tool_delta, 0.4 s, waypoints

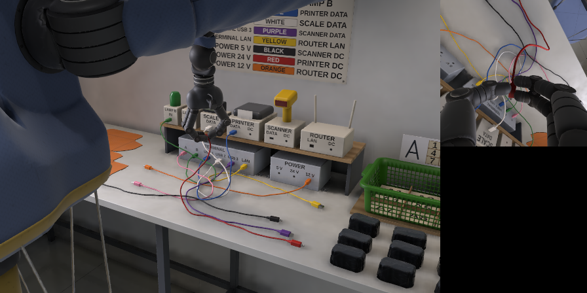R -41 466 1321, 3 99 13, -96 6 -29, 4, tips 0 -16 158, 15 9 160, -15 12 160. Base. Camera 662, 0 35 94, 100 0 0

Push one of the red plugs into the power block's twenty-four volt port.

R536413520507503533496t500513492i500490495m500488494 B500500500
